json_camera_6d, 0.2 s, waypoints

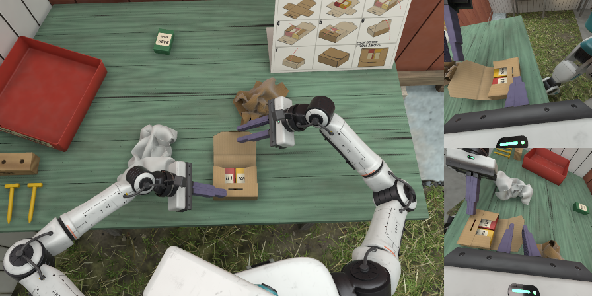R 59 -40 1109, -70 19 69, -1 -97 25, 23. L -3 131 1110, 78 20 60, 2 94 -34, 0. Base. Camera 1144, 0 -35 -94
{"right": {"position": [0.059, -0.040, 1.109], "rotation": [-0.716, -0.167, -0.678, -0.010, -0.968, 0.250], "gripper": 0.023}, "left": {"position": [-0.003, 0.131, 1.110], "rotation": [0.630, -0.280, -0.725, 0.025, 0.940, -0.341], "gripper": 0.000}, "base": [0.000, 0.000, 0.000]}

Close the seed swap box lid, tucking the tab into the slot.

{"right": {"position": [0.052, -0.071, 1.122], "rotation": [-0.713, -0.172, -0.680, 0.000, -0.969, 0.246], "gripper": 0.011}, "left": {"position": [-0.004, 0.135, 1.116], "rotation": [0.641, -0.281, -0.715, 0.023, 0.937, -0.348], "gripper": 0.000}, "base": [0.000, 0.000, 0.000]}
